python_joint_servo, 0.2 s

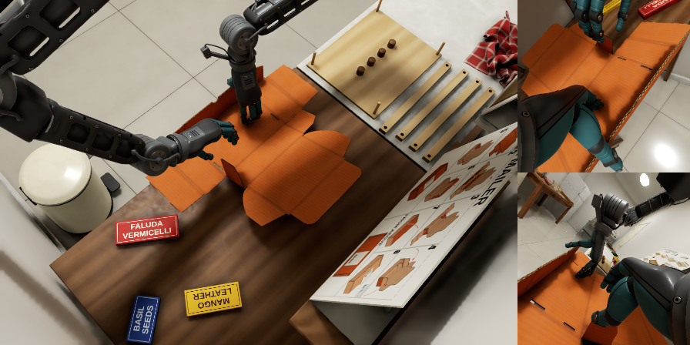R joints -3 71 -75 107 -27 28 17, 99 -195 102, 12 41 -90, -24 90 37, 48, tips 15 14 124, 21 77 125, 4 77 125, -13 77 122. L joints -19 13 -84 91 -37 -74 86, -24 -63 36, -32 3 -95, -94 11 32, 96, tips 15 12 123, 21 -103 125, 4 -106 125, -12 -105 122. Torso joints 599. Base. Camera 580 -443 1079, -34 27 -90, 53 84 5
right.servo_j([-0.055, 1.237, -1.309, 1.871, -0.477, 0.481, 0.291])
right.gripper.move(0.048)
right.move_thumb(0.015, 0.014, 0.124)
right.move_index(0.021, 0.077, 0.125)
right.move_middle(0.004, 0.077, 0.125)
right.move_ring(-0.013, 0.077, 0.122)
left.servo_j([-0.330, 0.228, -1.462, 1.584, -0.639, -1.297, 1.507])
left.gripper.move(0.096)
left.move_thumb(0.015, 0.012, 0.123)
left.move_index(0.021, -0.103, 0.125)
left.move_middle(0.004, -0.106, 0.125)
left.move_ring(-0.012, -0.105, 0.122)
torso.move(0.599)
base.move(0.000, 0.000, 0.000)

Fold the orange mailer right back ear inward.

right.servo_j([-0.271, 1.288, -1.175, 1.880, -0.209, 0.514, 0.034])
right.gripper.move(0.046)
right.move_thumb(0.015, 0.016, 0.124)
right.move_index(0.021, 0.076, 0.125)
right.move_middle(0.004, 0.076, 0.125)
right.move_ring(-0.013, 0.078, 0.122)
left.servo_j([-0.330, 0.229, -1.456, 1.579, -0.611, -1.287, 1.496])
left.move_thumb(0.016, 0.011, 0.123)
left.move_index(0.021, -0.105, 0.125)
left.move_middle(0.005, -0.101, 0.126)
